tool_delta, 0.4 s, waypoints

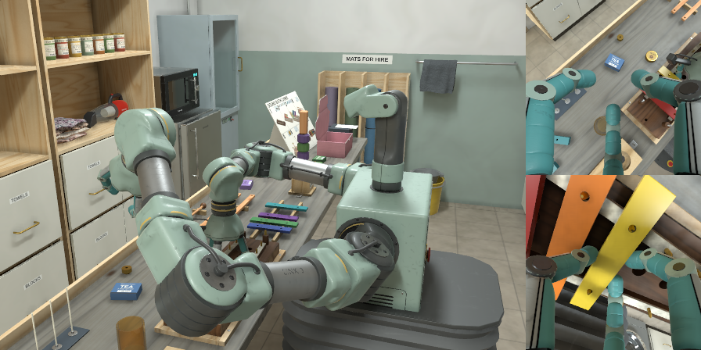R -96 603 1129, -1 100 -5, 32 5 95, 30, tips 0 -27 147, 17 13 144, -17 13 145. L -262 339 948, -32 67 67, 63 -37 68, 43, tips 0 30 147, 26 -15 146, -25 -15 147. Base. Camera 665, 0 30 95, 100 1 0

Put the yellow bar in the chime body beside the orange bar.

R500500499500501500512t500497500i509502502m491502502 L500500500499501501501t500500500i500499500m500500500 B500500500
